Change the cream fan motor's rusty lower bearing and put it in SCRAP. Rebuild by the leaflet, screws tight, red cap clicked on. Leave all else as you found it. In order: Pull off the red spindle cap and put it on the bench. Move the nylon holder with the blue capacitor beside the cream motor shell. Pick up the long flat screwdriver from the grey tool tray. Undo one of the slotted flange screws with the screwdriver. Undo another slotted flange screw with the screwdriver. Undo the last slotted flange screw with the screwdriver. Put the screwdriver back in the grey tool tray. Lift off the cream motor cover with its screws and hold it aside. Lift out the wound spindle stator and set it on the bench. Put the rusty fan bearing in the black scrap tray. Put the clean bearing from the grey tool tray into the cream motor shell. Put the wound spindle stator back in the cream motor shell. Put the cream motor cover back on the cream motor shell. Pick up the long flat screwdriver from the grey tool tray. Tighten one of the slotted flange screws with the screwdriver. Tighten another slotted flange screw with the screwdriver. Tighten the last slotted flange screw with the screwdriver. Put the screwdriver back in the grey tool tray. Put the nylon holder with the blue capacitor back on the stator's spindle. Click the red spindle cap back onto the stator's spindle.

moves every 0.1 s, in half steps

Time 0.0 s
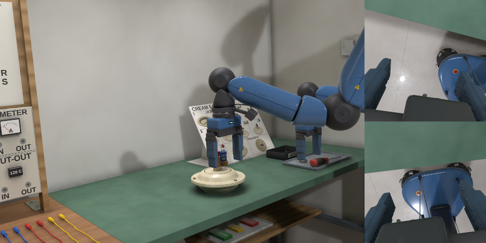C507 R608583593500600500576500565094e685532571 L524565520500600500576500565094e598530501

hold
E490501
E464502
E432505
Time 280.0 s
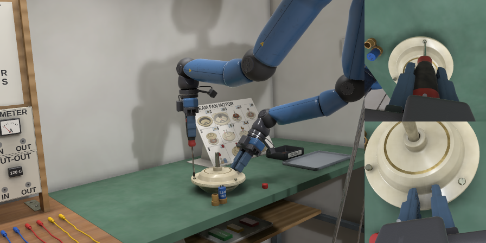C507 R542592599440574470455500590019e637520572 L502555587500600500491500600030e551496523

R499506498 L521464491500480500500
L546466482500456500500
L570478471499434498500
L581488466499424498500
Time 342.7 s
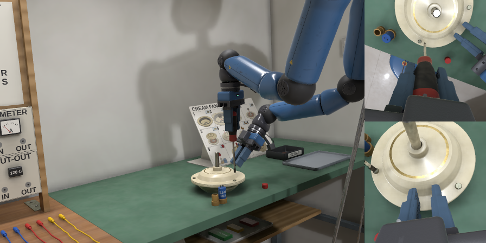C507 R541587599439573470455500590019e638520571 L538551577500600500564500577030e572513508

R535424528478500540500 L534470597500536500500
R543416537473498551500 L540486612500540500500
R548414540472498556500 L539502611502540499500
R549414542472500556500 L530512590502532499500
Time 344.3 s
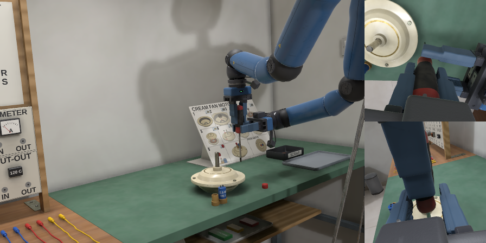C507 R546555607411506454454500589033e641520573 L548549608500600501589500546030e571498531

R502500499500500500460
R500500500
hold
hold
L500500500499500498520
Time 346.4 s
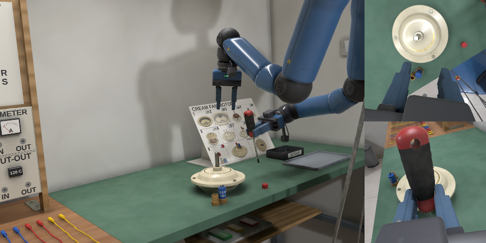C507 R562562614417532455452497588027e644521571 L532534579494598517597510479040e570512509

R613548553527496454500 L465588420473550496500
R614550555529496453500 L470600431474544493500
R614548554527494454500 L472606439483540496500
R616546553527494454500 L472606442492536498500
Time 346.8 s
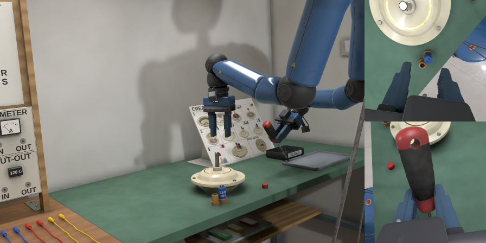C507 R588572626435566463448497585027e645521571 L526557565501600502585500448040e570515501

R618546552529494453500 L473606441496536501500
R619544554530494454500 L473602444499536503500
R620542556530494454500 L472600446499536503500
R621542557529496453500 L477588453498530501500
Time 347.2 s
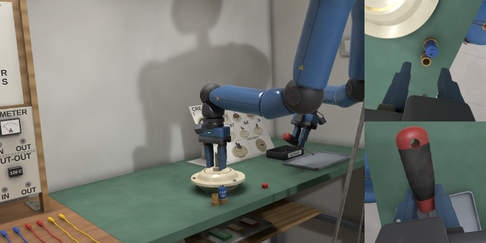C507 R613582638463590478444497583027e646521572 L520579553501600500568499427040e572517493

R619540558530496452500 L483566466498522501500
R616542558529494453500 L489540479501514502500
R611544554527494456500 L495516492501506502500
R587550541521496467500
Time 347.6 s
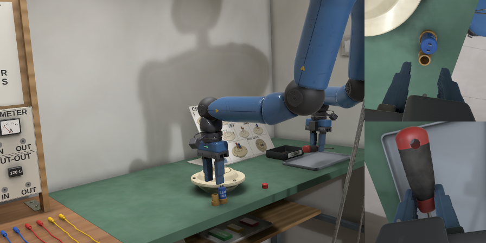C507 R638592649494600496440499580027e647521573 L517587549501600500561500421040e572518491

R546560520512498482500
R516560506506500491500
R504544502
R498524501
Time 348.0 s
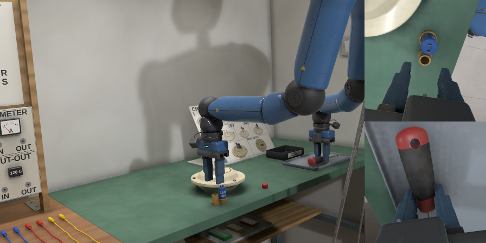C507 R642603651500600500440500580027e647520574 L518587549500600500562500421040e572518491

R498510501
hold
hold
hold
R500502500500500500514
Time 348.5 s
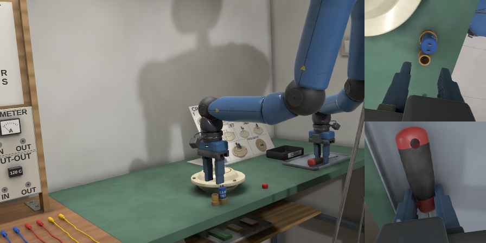C507 R641603651500600501440500580027e647520575 L518587549500600500562500421040e572518491

hold
hold
hold
hold
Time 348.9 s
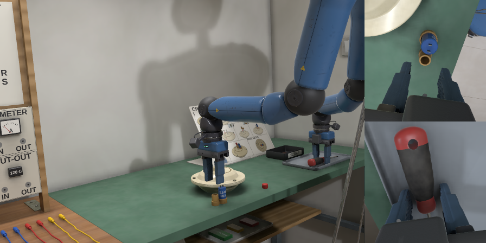C507 R641604651500600501440500580041e647520575 L517587549500600500562500421040e572518491

hold
R502488499 L501510497500502500500
R502470499 L501528497500504500500
R499448498 L499542498500504500500
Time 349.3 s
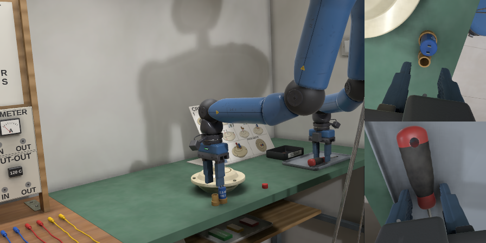C507 R642601651500600501440499580041e647521574 L518590549500600500560500420040e571518492

R499430498 L497544499
R500420500 L499542498
R500418500 L502540499
R500428500 L502528499
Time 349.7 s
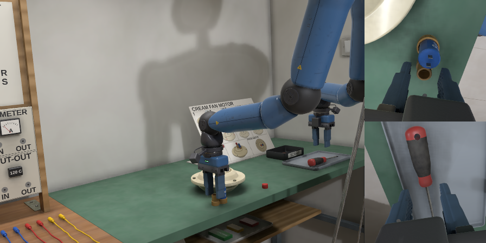C507 R641586651500600501440499580041e647521571 L517598549501600500560499420040e570517493

R500446500 L500512500
R500468500
R500488500
hold
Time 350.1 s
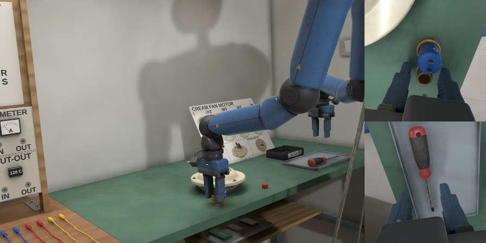C507 R641576651500600501440499580041e647521571 L517601549500600500560500420040e569517494

hold
L500500500500500500460
hold
hold
hold
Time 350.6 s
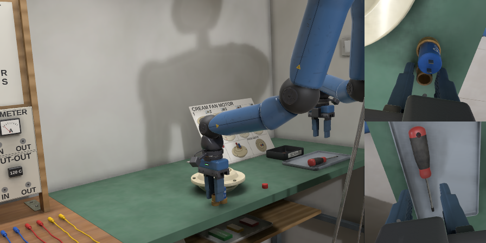C507 R641576651500600501440500580041e647521571 L517601549500600500560500420025e569517494

hold
L502498499
hold
hold
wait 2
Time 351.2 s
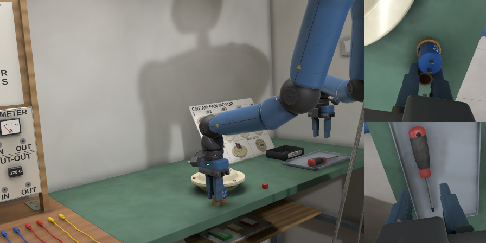C507 R641576651500600501440500580041e647521571 L517601549500600500560500420020e569517494

L499474503
L500446507500502500500
L506422527500504500500
L510410548500508500500
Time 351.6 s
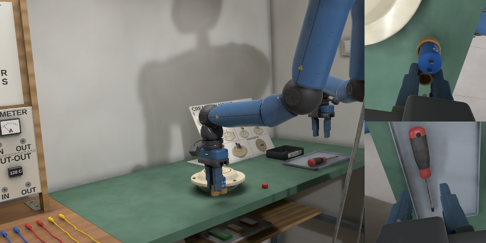C507 R641576651500600501440500580041e647521571 L517593550500600500559500419020e571517493

L512404562500508500500
L511404569499508498500
L512412578499510498500
L513426587500512500500
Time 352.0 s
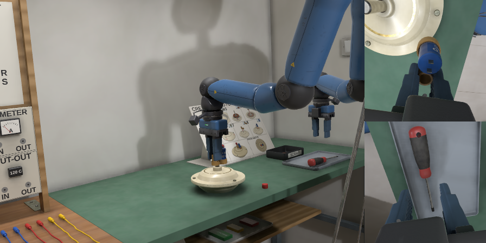C507 R641576651500600501440500580041e647521571 L520570567500600500553500415020e568514502

R500498500 L517454596500514500500
L519478600500514500500
L516490583500510500500
L509496558502508499500
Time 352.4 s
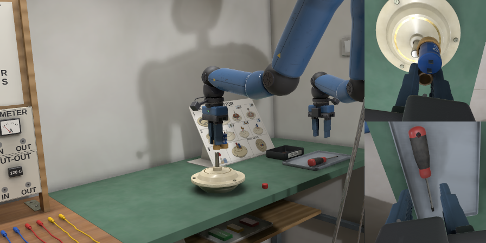C507 R641576651500600501440500580041e647521571 L524563585500600499545499411020e564505518

L505500530
hold
hold
hold
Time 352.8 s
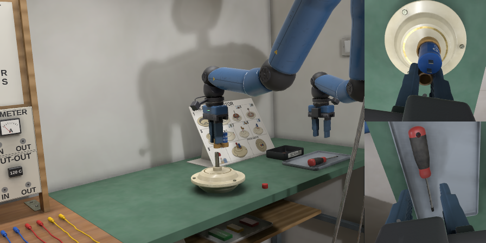C507 R641576651500600501440500580041e647521571 L525563591500600500543500410020e563503520

hold
hold
L497512499
L496522498500496500500
